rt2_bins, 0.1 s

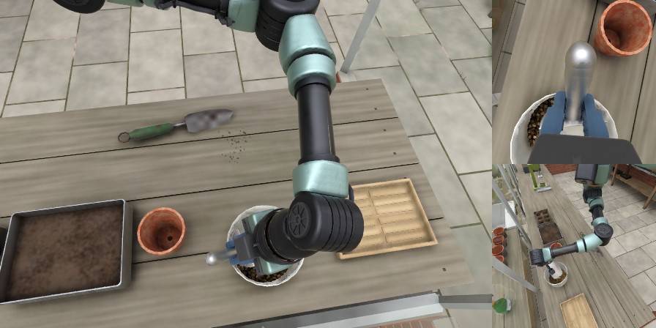R 447 -148 179, -33 -22 -92, -79 59 15, 17. Camera 504 -207 693, -25 36 -90, 80 60 2

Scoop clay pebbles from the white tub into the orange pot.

0 125 125 127 141 121 126 255
